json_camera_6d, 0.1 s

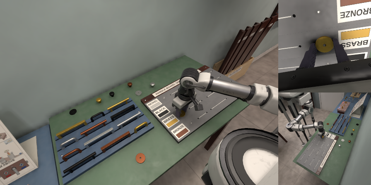R 216 100 685, 8 70 71, -79 48 -38, 40. Base. Camera 613, -8 -70 -71
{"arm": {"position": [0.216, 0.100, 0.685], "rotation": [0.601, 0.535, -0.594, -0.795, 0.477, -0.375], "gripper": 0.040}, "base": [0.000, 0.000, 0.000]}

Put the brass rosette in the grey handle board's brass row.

{"arm": {"position": [0.216, 0.102, 0.687], "rotation": [0.601, 0.535, -0.594, -0.795, 0.477, -0.375], "gripper": 0.030}, "base": [0.000, 0.000, 0.000]}
